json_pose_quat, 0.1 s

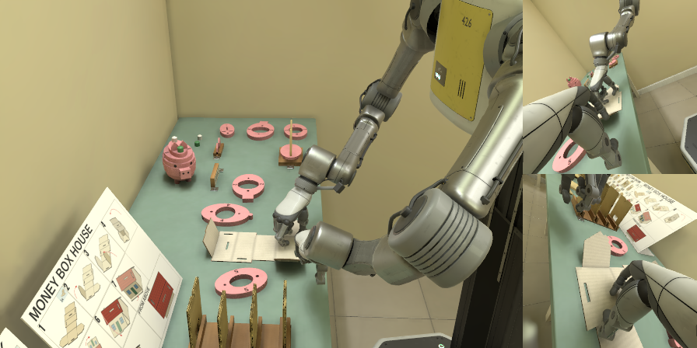R 436 -153 763, 1 0 -100, 83 56 1, 16, tips 16 27 120, 18 72 120, 7 47 78, -11 43 70. L 415 54 832, -4 -21 -98, -13 97 -21, 24, tips 15 -23 122, 17 -78 123, 6 -47 80, -11 -43 71. Base. Camera 631 1018 1606, -9 -88 -47, -99 11 -2
{"right": {"position": [0.436, -0.153, 0.763], "rotation": [0.003, 0.467, 0.884, 0.002], "gripper": 0.016, "thumb": [0.016, 0.027, 0.120], "index": [0.018, 0.072, 0.120], "middle": [0.007, 0.047, 0.078], "ring": [-0.011, 0.043, 0.070]}, "left": {"position": [0.415, 0.054, 0.832], "rotation": [0.028, 0.061, -0.992, 0.106], "gripper": 0.024, "thumb": [0.015, -0.023, 0.122], "index": [0.017, -0.078, 0.123], "middle": [0.006, -0.047, 0.080], "ring": [-0.011, -0.043, 0.071]}, "base": [0.000, 0.000, 0.000]}

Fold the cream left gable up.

{"right": {"position": [0.435, -0.154, 0.756], "rotation": [0.003, 0.468, 0.884, 0.000], "gripper": 0.023, "thumb": [0.015, 0.023, 0.122], "index": [0.016, 0.077, 0.123]}, "left": {"position": [0.412, 0.064, 0.827], "rotation": [0.039, 0.044, -0.994, 0.098], "gripper": 0.023}}
